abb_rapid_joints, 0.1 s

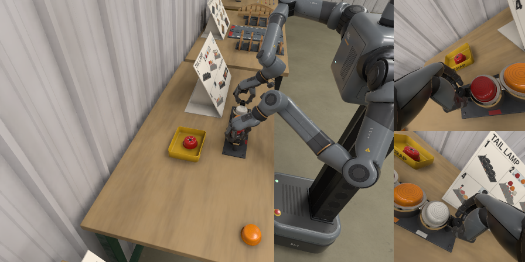R joints 83 50 -97 116 -138 68 -78, 467 -51 76, 0 0 -100, 100 -4 0, 26, tips 17 27 123, 26 70 124, 6 69 124, -13 40 66. L joints -2 38 -31 129 -1 -85 61, 469 217 76, 0 0 -100, -95 -31 0, 30, tips 17 -24 123, 26 -71 124, 6 -71 124, -13 -40 67. Torso joints 703. Base. Camera 487 960 767, 15 -72 -68, -97 -23 3
T_ROB_R: MoveAbsJ [83.3,50.5,-97.3,116.2,-138.2,68.2,-77.7], vmax, fine, tool0;
T_ROB_R: g_MoveTo 25.8;
T_ROB_R: Set_thumb [17.1,27.3,122.6];
T_ROB_R: Set_index [25.6,69.8,124.1];
T_ROB_R: Set_middle [5.6,69.4,123.8];
T_ROB_R: Set_ring [-13.1,40.3,65.7];
T_ROB_L: MoveAbsJ [-2.0,38.2,-31.3,128.6,-1.2,-85.0,61.4], vmax, fine, tool0;
T_ROB_L: g_MoveTo 30.0;
T_ROB_L: Set_thumb [17.4,-24.2,123.1];
T_ROB_L: Set_index [25.7,-70.8,124.2];
T_ROB_L: Set_middle [5.6,-70.7,124.0];
T_ROB_L: Set_ring [-13.1,-40.3,66.6];
Set_torso [702.8];
Set_base [0.0,0.0,0.0];

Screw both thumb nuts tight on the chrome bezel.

T_ROB_R: MoveAbsJ [83.9,52.5,-98.7,117.1,-139.2,62.6,-82.9], vmax, fine, tool0;
T_ROB_R: g_MoveTo 1.7;
T_ROB_R: Set_thumb [19.2,48.1,115.5];
T_ROB_R: Set_index [24.6,58.7,121.1];
T_ROB_R: Set_middle [5.6,58.7,120.1];
T_ROB_R: Set_ring [-13.1,40.3,62.7];
T_ROB_L: MoveAbsJ [-1.0,35.3,-32.3,127.2,-5.0,-89.4,66.0], vmax, fine, tool0;
T_ROB_L: g_MoveTo 16.4;
T_ROB_L: Set_thumb [17.4,-31.3,122.1];
T_ROB_L: Set_index [25.7,-66.3,123.7];
T_ROB_L: Set_middle [5.6,-66.2,123.5];
T_ROB_L: Set_ring [-13.1,-40.3,65.8];
